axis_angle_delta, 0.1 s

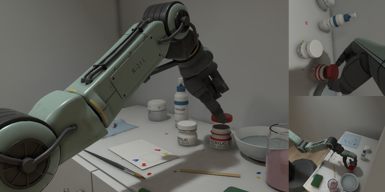R 680 -476 85, -2 -54 -84, 100 -4 0, 26, tips 19 25 148, 20 87 150, 8 53 81, -14 50 73. Camera 9 -393 266, 97 13 -20, 12 -99 -4

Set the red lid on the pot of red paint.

position: -0.1 0.1 -0.2; gripper: 1.1; thumb: 0.0 0.4 -0.1; index: 0.0 -0.4 -0.1; middle: 0.0 -0.1 0.1; ring: 0.0 0.0 0.0
